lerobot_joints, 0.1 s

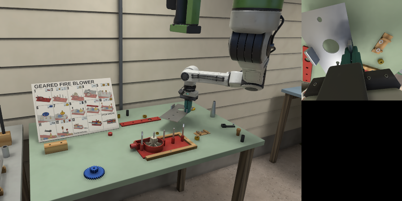R joints 63 61 -96 95 60 -87 91, 837 -162 102, 0 -1 -100, -83 -55 0, 8. Torso joints 562. Base. Camera -209 624 609, 84 -43 -33, -45 -89 4
{"j1.pos": 62.7, "j2.pos": 61.3, "j3.pos": -96.3, "j4.pos": 95.4, "j5.pos": 60.4, "j6.pos": -87.1, "j7.pos": 91.4, "grip.pos": 8, "t1.pos": 561.7, "forward.pos": 0.0, "left.pos": 0.0, "turn_left.pos": 0.0}

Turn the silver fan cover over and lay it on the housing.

{"j1.pos": 63.1, "j2.pos": 63.2, "j3.pos": -96.6, "j4.pos": 99.4, "j5.pos": 62.1, "j6.pos": -88.3, "j7.pos": 85.1, "grip.pos": 0, "t1.pos": 561.3, "forward.pos": 0.0, "left.pos": -0.2, "turn_left.pos": 0.0}
